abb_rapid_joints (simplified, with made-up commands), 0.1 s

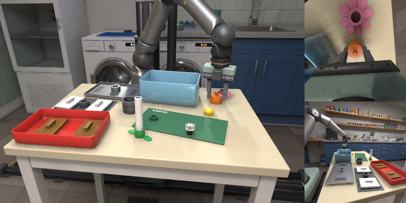R joints -52 25 -12 96 6 59 -123, 421 354 24, 0 0 -100, 32 95 0, 46. Torso joints 320. Camera 1230 224 360, -90 -13 -41, -14 99 -1
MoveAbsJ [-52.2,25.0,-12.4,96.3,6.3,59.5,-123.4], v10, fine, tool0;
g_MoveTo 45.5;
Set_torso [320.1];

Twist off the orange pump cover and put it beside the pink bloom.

MoveAbsJ [-52.2,25.1,-12.3,96.4,6.3,59.4,-123.4], v20, fine, tool0;
g_MoveTo 62.5;
